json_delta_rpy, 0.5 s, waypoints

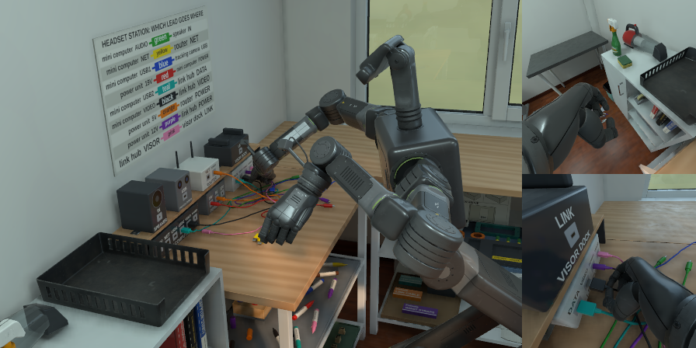R 515 -576 15, 54 -28 -79, -47 -88 -1, 0, tips 17 39 106, 19 53 107, 6 45 63, -10 43 56, -22 42 51. L 400 334 268, 35 -22 -91, -53 -85 0, 7, tips 17 -31 107, 18 -62 108, 6 -43 74, -10 -40 66, -22 -39 60. Base. Camera 331 1512 907, 6 -92 -38, -100 -5 -6

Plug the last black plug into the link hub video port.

{"right": {"position": {"x": 2.7, "y": -0.8, "z": 2.6}, "rotation": {"roll": 0.5, "pitch": 0.6, "yaw": -0.1}, "thumb": {"thumb_x": 6.2, "thumb_y": 27.5, "thumb_z": -22.2}, "index": {"index_x": 6.2, "index_y": -24.9, "index_z": -21.7}, "middle": {"middle_x": 0.0, "middle_y": 0.0, "middle_z": -0.1}, "ring": {"ring_x": -0.1, "ring_y": 0.2, "ring_z": -0.1}, "little": {"little_x": 0.6, "little_y": 0.2, "little_z": 0.8}}, "left": {"rotation": {"roll": -0.1, "pitch": 0.0, "yaw": 0.0}, "thumb": {"thumb_x": -0.2, "thumb_y": -0.1, "thumb_z": -0.1}, "index": {"index_x": -0.4, "index_y": -0.3, "index_z": -0.2}, "middle": {"middle_x": -0.1, "middle_y": -0.2, "middle_z": 0.4}, "ring": {"ring_x": -0.2, "ring_y": -0.1, "ring_z": 0.4}, "little": {"little_x": 0.2, "little_y": 0.1, "little_z": 0.0}}, "base": {"forward": 0.1, "left": 0.0, "turn_left": 0.0}}
